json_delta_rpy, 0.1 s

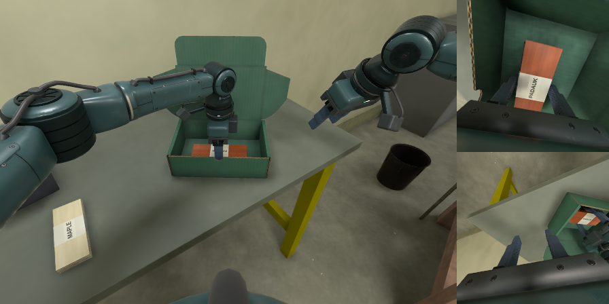R 536 -219 152, 41 21 -89, -42 91 1, 50. L 565 24 27, -1 1 -100, 100 -3 -1, 66. Base. Head 0 42. Camera 113 0 433, 74 0 -67, 0 -100 0

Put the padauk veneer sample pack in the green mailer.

{"left": {"grip": 0.64}}
